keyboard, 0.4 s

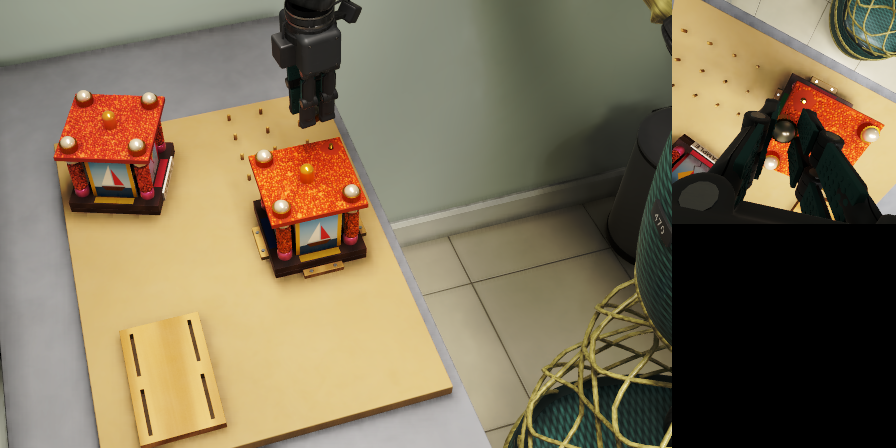R -32 864 953, 0 100 0, 44 0 -90, 21. Camera 1077, 0 76 65, 100 0 0

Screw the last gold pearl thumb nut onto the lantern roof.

> d26 r6 s10 q25 x6
